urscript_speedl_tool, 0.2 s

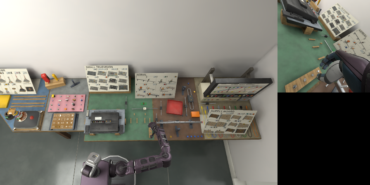R 133 1625 414, 0 100 -1, -51 0 86, 20, tips 13 23 105, 20 56 105, 5 55 105, -8 34 55, -18 33 50. Base. Camera 2472, 1 90 43, 100 -1 0

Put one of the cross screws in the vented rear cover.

speedl(in_tool([-0.001, -0.001, 0.064, 0.00, 0.00, 0.00]), a=5)
rq_move(192)
set_thumb([0.000, 0.000, 0.000])
set_index([0.000, 0.000, 0.000])
set_middle([0.000, 0.000, 0.000])
set_ring([0.000, 0.000, 0.000])
set_little([0.000, 0.000, 0.000])
set_base([0.000, 0.000, 0.00])
